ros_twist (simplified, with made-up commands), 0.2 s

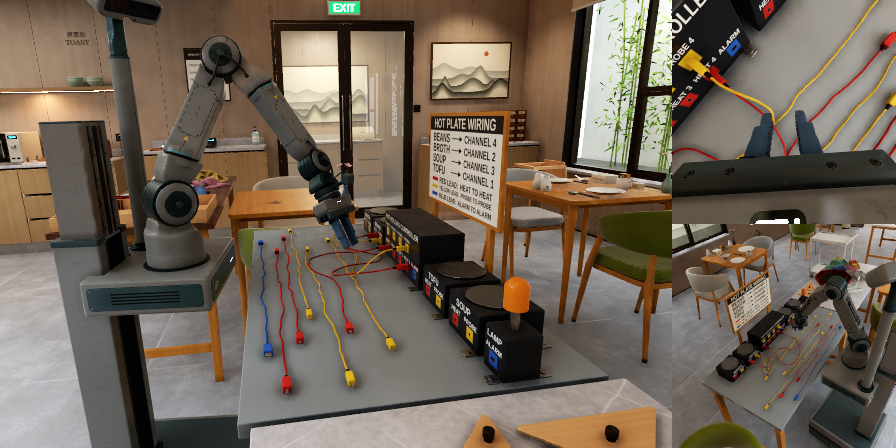R 512 -14 120, 38 -32 -87, -64 -77 0, 26. Base. Camera 434 -1094 441, 4 97 -24, 100 -5 -3

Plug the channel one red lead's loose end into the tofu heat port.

twist: {linear: {x: -0.034, y: -0.220, z: 0.008}, angular: {x: 0.01, y: -0.03, z: -0.72}}
gripper: {position: 0.026}
cmd_vel: {linear: {x: 0.000, y: 0.000}, angular: {z: 0.00}}
